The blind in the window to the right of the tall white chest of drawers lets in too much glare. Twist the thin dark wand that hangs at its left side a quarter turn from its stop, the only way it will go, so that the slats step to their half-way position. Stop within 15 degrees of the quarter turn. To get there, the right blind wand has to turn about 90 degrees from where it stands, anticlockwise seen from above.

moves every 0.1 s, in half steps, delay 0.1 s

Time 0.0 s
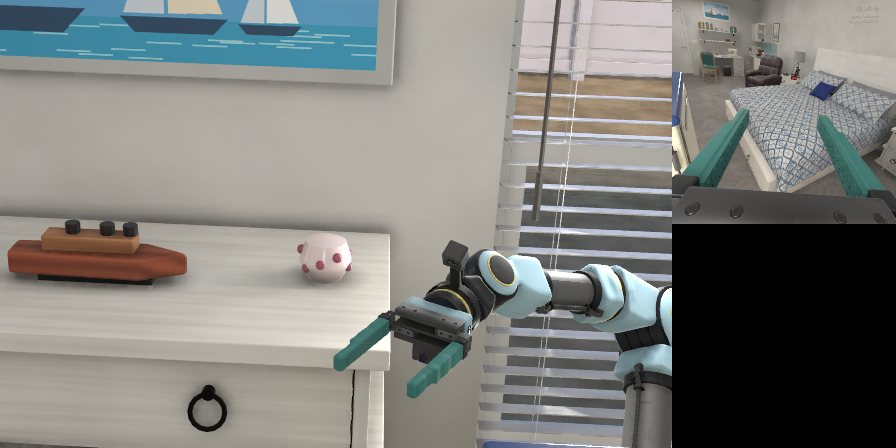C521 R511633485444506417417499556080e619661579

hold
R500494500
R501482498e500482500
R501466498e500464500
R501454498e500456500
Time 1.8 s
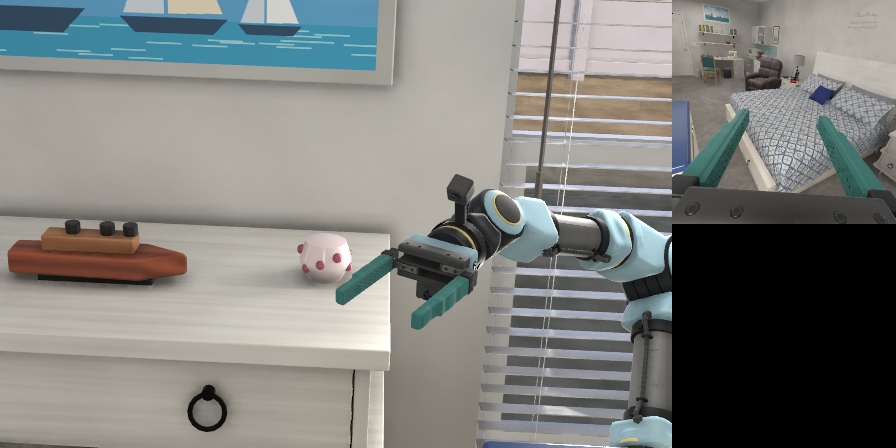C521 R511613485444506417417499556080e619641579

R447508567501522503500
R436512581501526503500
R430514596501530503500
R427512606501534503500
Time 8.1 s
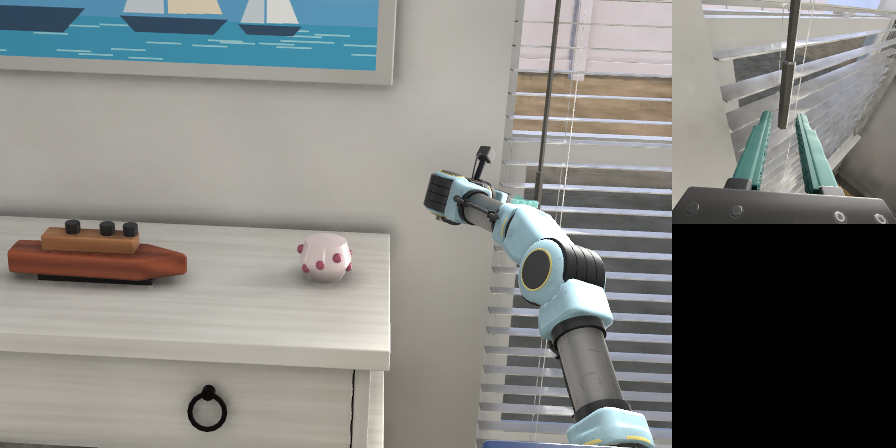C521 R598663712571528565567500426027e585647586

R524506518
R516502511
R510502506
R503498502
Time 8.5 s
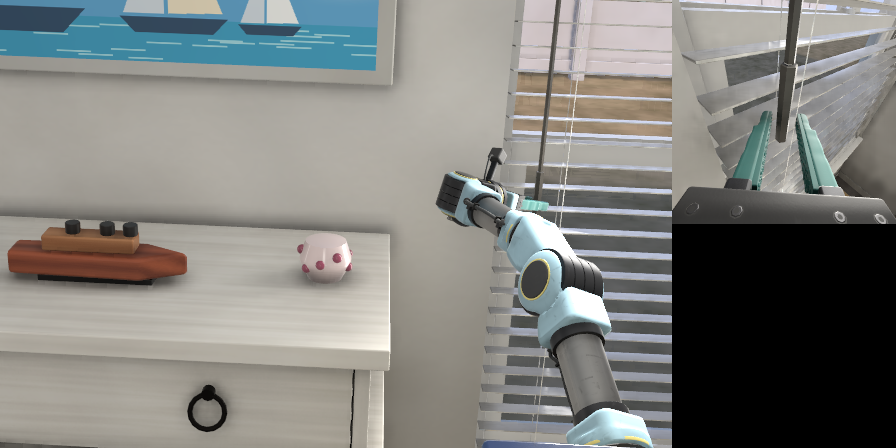C521 R604665717571528565567500426027e585653590

hold
hold
R501500498500500500473
R501498498
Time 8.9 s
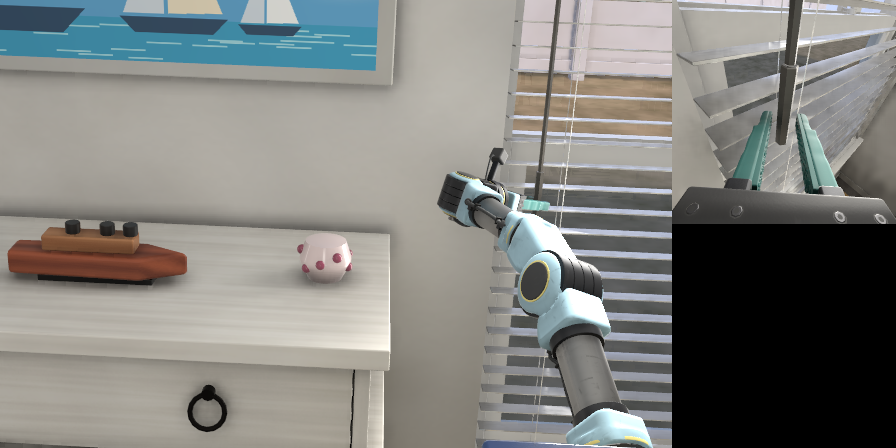C521 R604665717571528565567500426027e585653590

hold
hold
hold
hold
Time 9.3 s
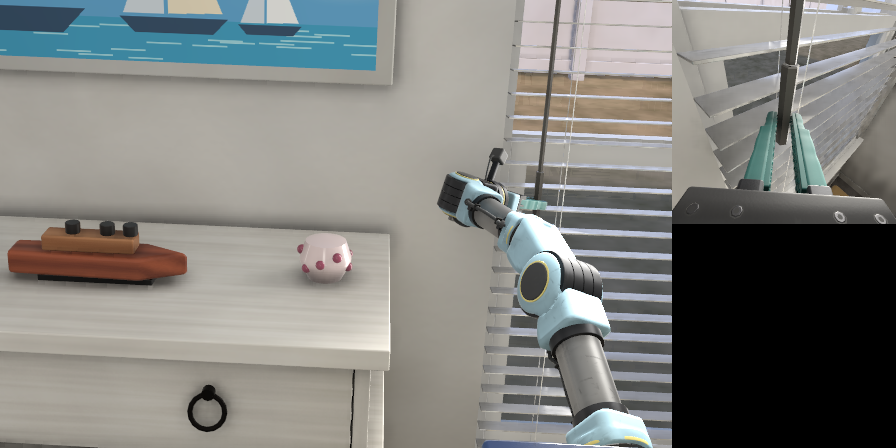C521 R604665718571528565568500426015e585654590

R501496498500494500500
R499496497500486500500
R498496499500478500500
R498496499500472500500
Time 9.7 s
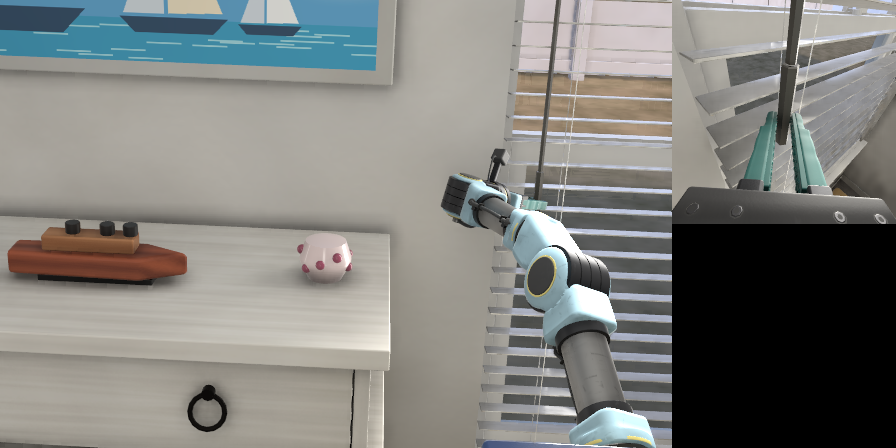C521 R604665718567528568571500430015e588649588

R498498499500466500500
R498498499499464502500e556452460
R498498499499464502500
R498498499500466500500
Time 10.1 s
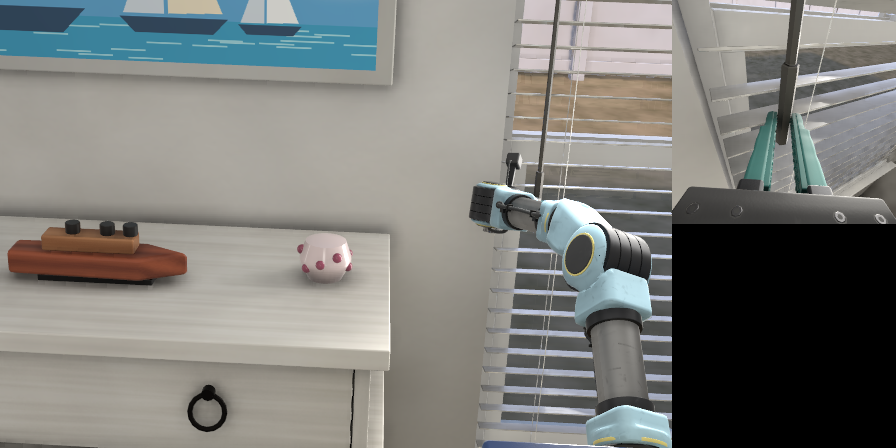C521 R604665718548528583587500450015e600637579

R497498498500466500500
R497498498499466502500
R497498498497464501500
R497498498498464499500
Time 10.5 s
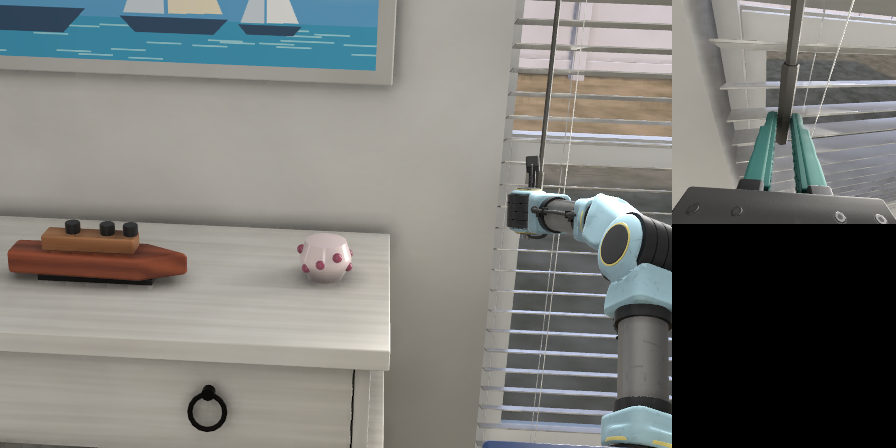C521 R603665718524527593597500475015e610631573

R497498498500466500500
R497498498500466500500
R495500497500464500500
R495500497500464500500
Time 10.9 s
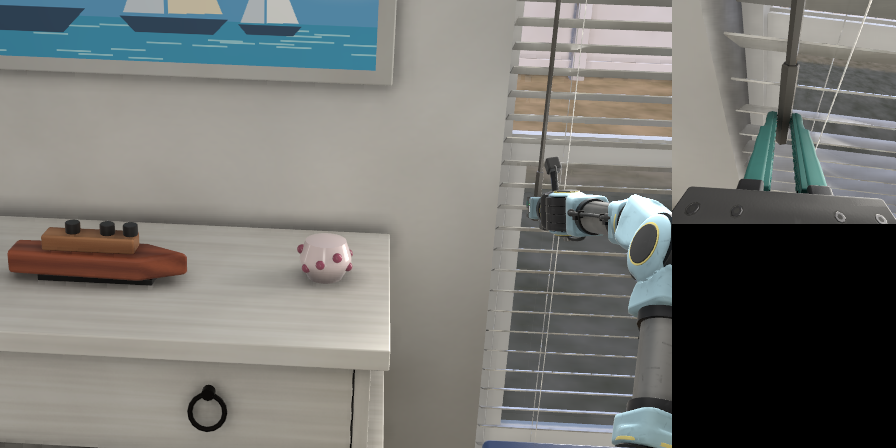C521 R603665718497528596600500503015e619631569

R496498495500464500500e494504506
R496498495500466500500
R496500495500466500500
R496500495498464499500
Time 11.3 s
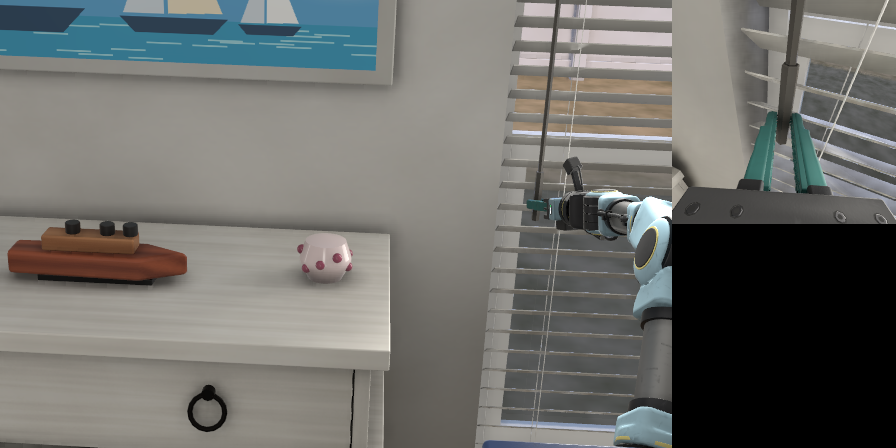C521 R602665718471527592595501530015e620632570

R496500495498464499500
R496500495500466500500
R497500496500470500500
R497500496500474500500
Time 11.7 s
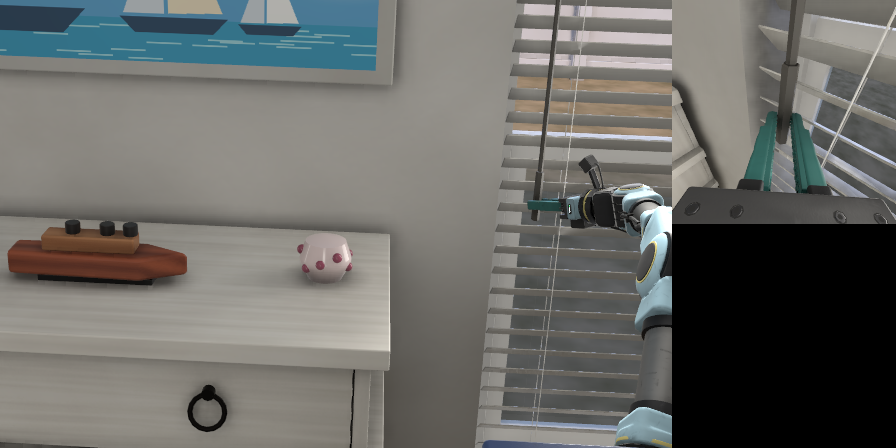C521 R602665718447528580584501555015e624641577

R497500496500480500500
R498500495500486500500
hold
hold
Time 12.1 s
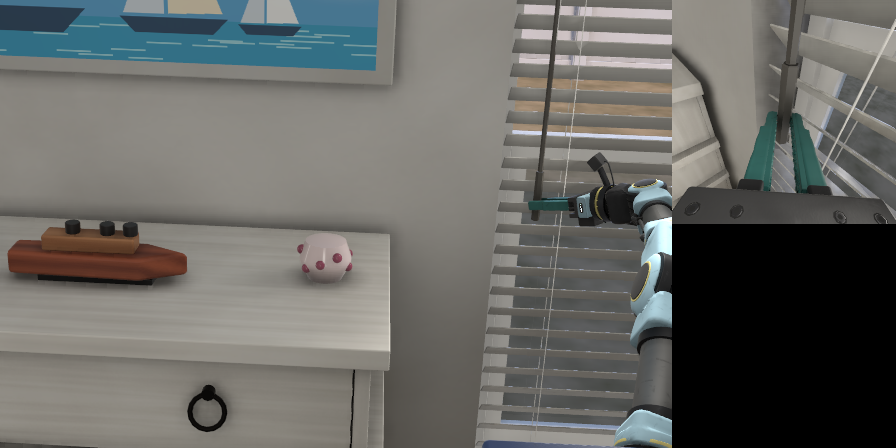C521 R602665718435528571574501567015e625651584

hold
R498500495500498500516
hold
hold
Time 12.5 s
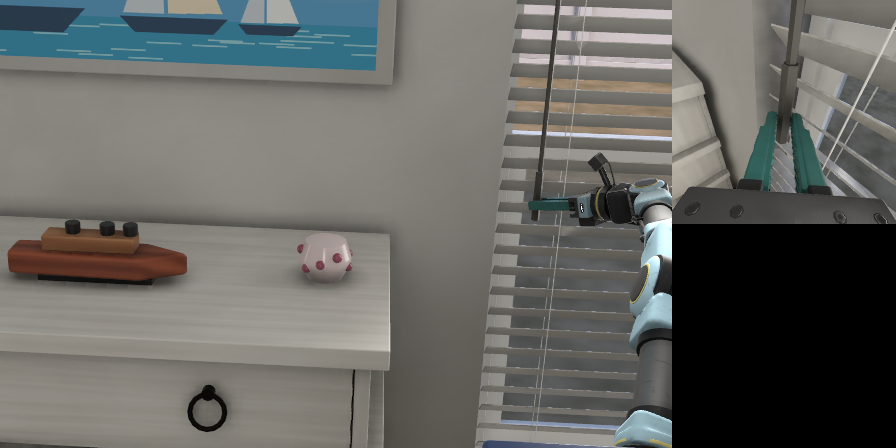C521 R601665717435528570573501568020e625652584

hold
R505496496
R512492486
R520488472
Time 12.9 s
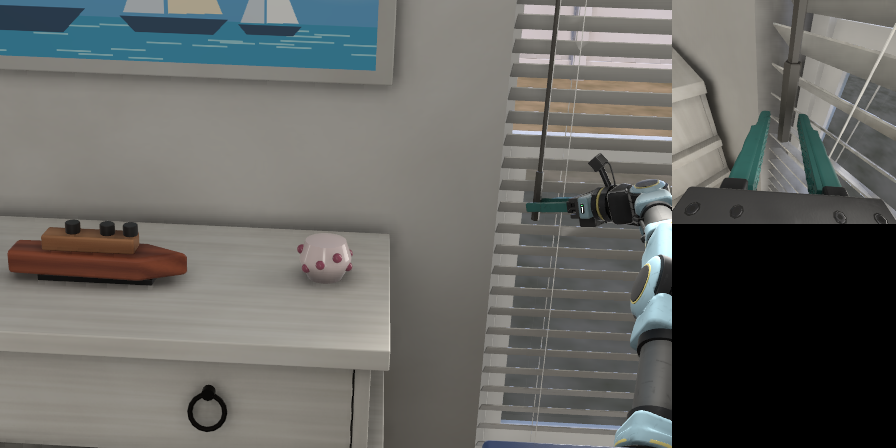C521 R602665717434528570573501568031e625652584

R523488458
R522488439500500500540
R516490417500500500540e504414427
R509492406500500500540e478410424
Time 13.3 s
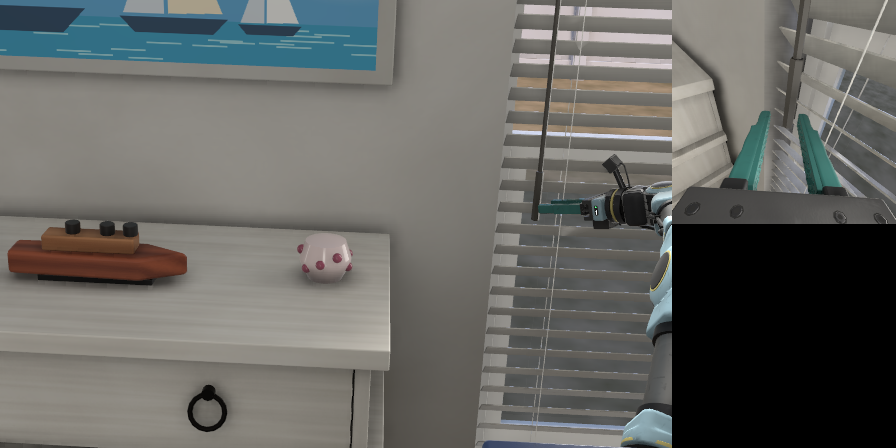C521 R607663708435528570573501568034e630642575

R502494405500500500537e464420429
R500498418e462438445
R497498439e467458461
R498498462e479478479
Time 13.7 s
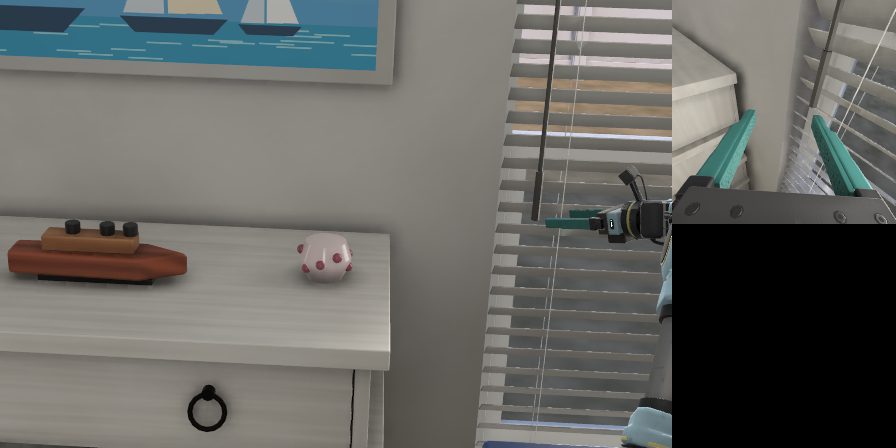C521 R608662688435527571574500567070e624624559

hold
hold
R500500500
hold
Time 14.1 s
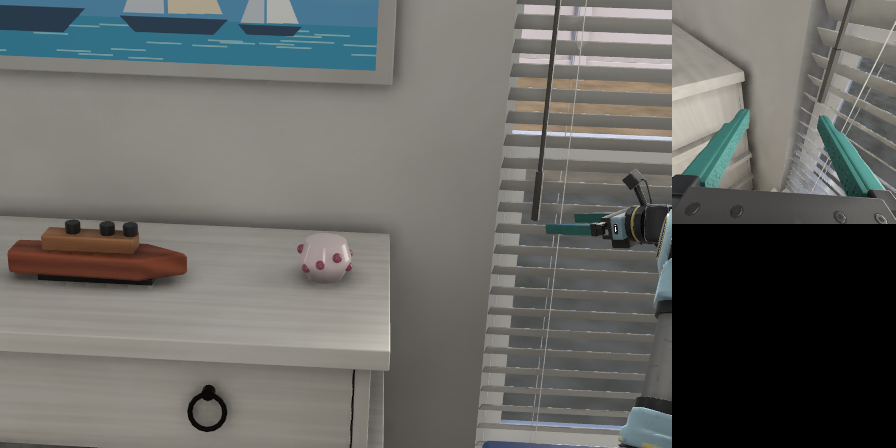C521 R608662684435527571573501568080e621621556

hold
hold
hold
hold
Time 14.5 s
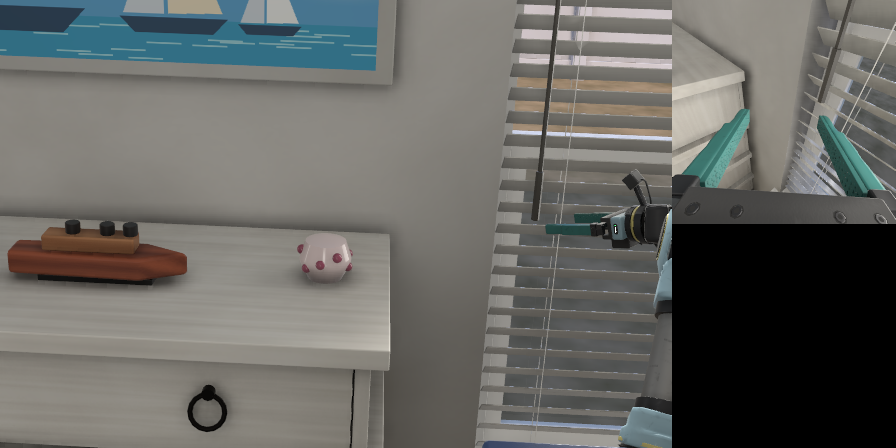C521 R608662684435527570573501568080e621621556

hold
hold
hold
hold
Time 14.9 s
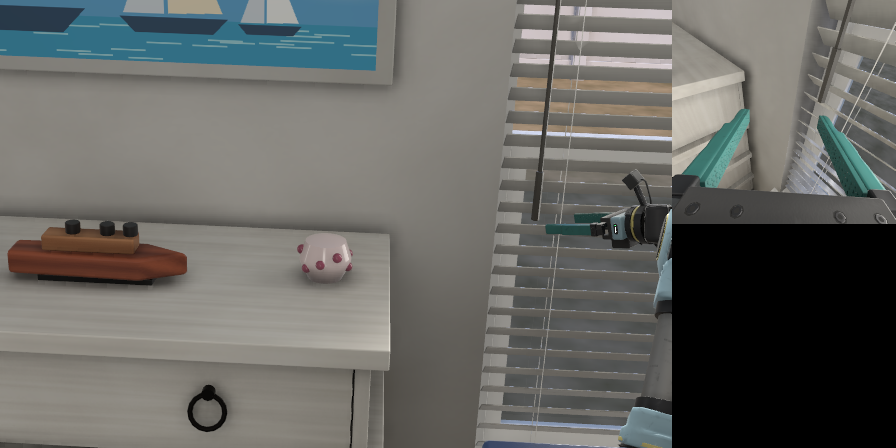C521 R608662684435527570573501568080e621621556

done
